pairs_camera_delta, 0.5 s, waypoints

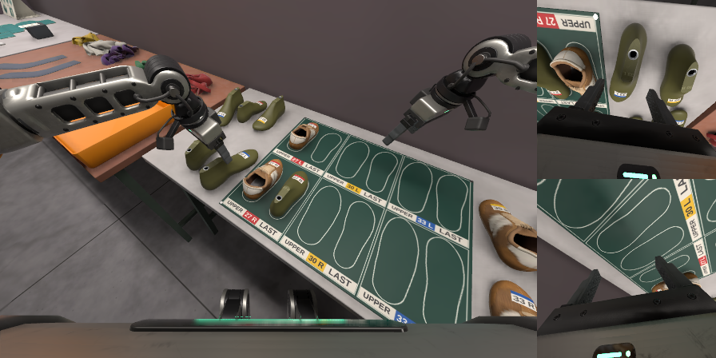R 371 -125 500, -11 42 90, -88 38 -28, 96. L -139 -76 492, 17 45 88, -72 -55 42, 74. Base. Head 0 53. Camera 447, 0 -61 -80

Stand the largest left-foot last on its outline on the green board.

R: position x=+0 y=+0 z=+0 | L: position x=+2 y=+48 z=+61 rotation rx=+0.1 ry=-0.6 rz=-0.7
